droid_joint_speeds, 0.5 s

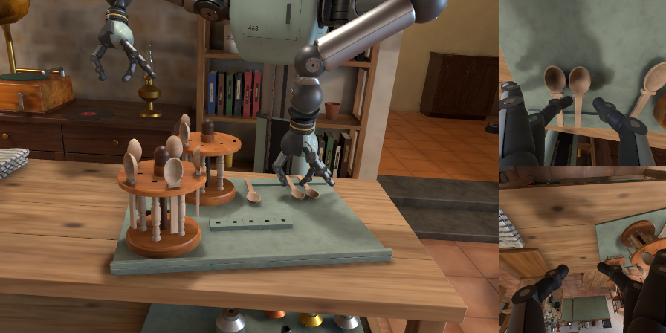R joints 128 70 -122 124 -63 1 30, 521 -296 282, 38 20 -90, -41 91 2, 44, tips 0 -32 144, 23 103 129, 0 30 147, -23 103 129. L joints 96 41 -125 107 -59 5 -84, 440 217 56, -15 -8 -99, 53 -85 -1, 30, tips 0 25 145, 23 -96 135, 0 -23 147, -23 -100 131. Torso joints 822. Base. Camera 1376 484 451, -86 -36 -35, -41 91 6

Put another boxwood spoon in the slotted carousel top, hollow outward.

[0.00, 0.00, 0.00, 0.00, 0.00, 0.00, 0.00, 0.65, 0.000, 0.000, 0.000, 0.000, 0.000, 0.000, 0.000, 0.000, 0.000, 0.000, 0.000, 0.000, 0.00, 0.00, 0.00, 0.00, 0.00, 0.00, 0.00, 0.76, 0.000, 0.000, 0.000, 0.000, 0.000, 0.000, 0.000, 0.000, 0.000, 0.000, 0.000, 0.000, -0.001, 0.000, 0.000, 0.000]
